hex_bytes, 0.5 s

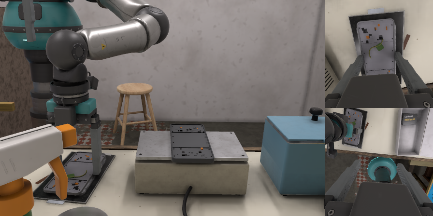R -298 54 593, 0 100 0, -100 0 -1, 80. L -165 301 530, 0 100 0, -99 0 14, 69. Camera 323, 0 32 95, 100 -1 0

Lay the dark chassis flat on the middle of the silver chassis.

800800800800800800000800800800800800800009
